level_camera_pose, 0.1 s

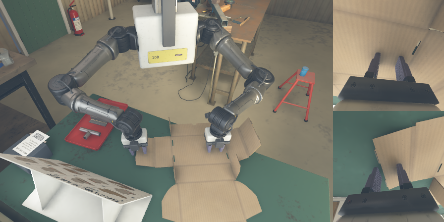R -121 737 529, 10 100 1, 99 -10 6, 40. L 199 750 549, 0 100 0, 100 0 6, 39. Base. Camera 1605, -1 70 72, 100 1 0
R470684382510600501599490506040 L550688387500600500600500506039 B500500500

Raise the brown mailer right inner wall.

R474687383512599500599488506040 L550690388500600500600500506040
